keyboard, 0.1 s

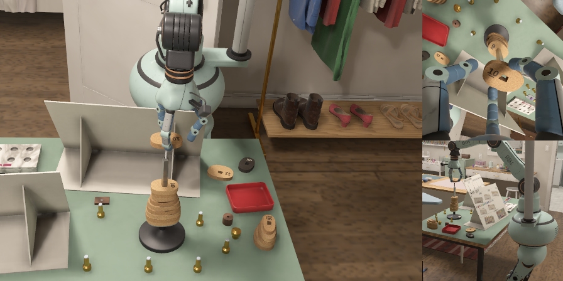R -18 676 942, 0 100 -1, -98 0 -18, 55, tips 0 -34 147, 31 18 147, -31 18 147. Base. Camera 991, 5 58 81, 100 -9 0

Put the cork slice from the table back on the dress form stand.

> f4 x15
